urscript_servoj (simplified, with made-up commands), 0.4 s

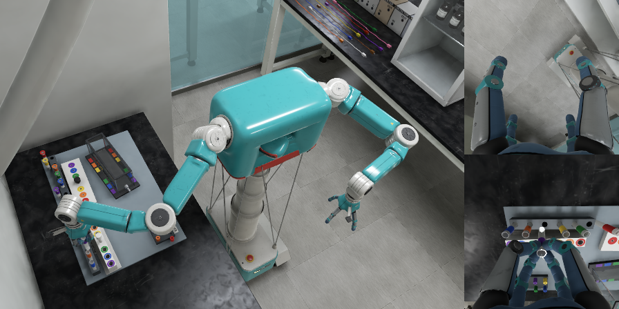R joints 48 56 123 79 110 94 -84, 38 -774 147, 0 0 -100, -71 70 0, 8, tips 0 -11 123, 11 0 123, 0 11 123, -11 0 123. L joints 67 44 -71 111 -103 88 -11, 393 144 152, 0 0 -100, 0 -100 0, 126, tips 0 73 123, 73 0 123, 0 -73 123, -73 0 123. Torso joints 502. Base. Camera 780 -725 1483, -50 37 -79, 49 86 9
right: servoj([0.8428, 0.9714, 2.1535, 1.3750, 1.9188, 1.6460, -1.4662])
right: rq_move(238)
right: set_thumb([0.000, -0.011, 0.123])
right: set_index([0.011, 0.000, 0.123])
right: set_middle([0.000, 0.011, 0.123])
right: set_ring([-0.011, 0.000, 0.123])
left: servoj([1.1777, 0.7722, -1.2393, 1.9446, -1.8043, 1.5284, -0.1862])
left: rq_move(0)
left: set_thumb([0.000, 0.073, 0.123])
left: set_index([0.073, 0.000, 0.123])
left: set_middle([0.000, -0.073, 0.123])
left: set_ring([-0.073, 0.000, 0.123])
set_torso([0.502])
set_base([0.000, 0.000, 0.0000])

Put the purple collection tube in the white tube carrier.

right: servoj([1.0354, 0.7819, 2.0138, 1.5868, 1.8781, 1.6711, -1.4545])
right: rq_move(255)
right: set_thumb([0.000, 0.002, 0.115])
right: set_index([-0.009, 0.000, 0.111])
right: set_middle([0.000, -0.008, 0.110])
right: set_ring([0.007, 0.000, 0.111])
left: servoj([1.1779, 0.7723, -1.2392, 1.9459, -1.8044, 1.5286, -0.1851])
set_base([0.000, 0.000, -0.0001])
